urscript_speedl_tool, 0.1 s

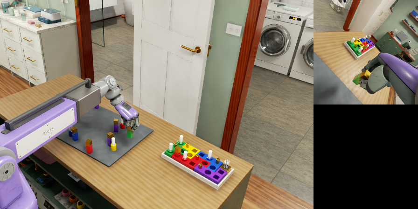R -82 829 1157, -1 100 0, 92 1 -40, 17, tips 15 32 122, 23 65 123, 6 63 123, -8 29 64, -17 30 56. Base. Camera 982, 3 52 86, 100 -5 0

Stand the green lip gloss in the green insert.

speedl(in_tool([0.081, 0.211, -0.001, -0.01, 0.02, 0.22]), a=5)
rq_move(248)
set_thumb([0.000, 0.000, 0.000])
set_index([0.000, 0.000, 0.000])
set_middle([0.000, 0.000, 0.000])
set_ring([0.000, 0.000, 0.000])
set_little([0.000, 0.000, 0.000])
set_base([0.000, 0.000, 0.00])
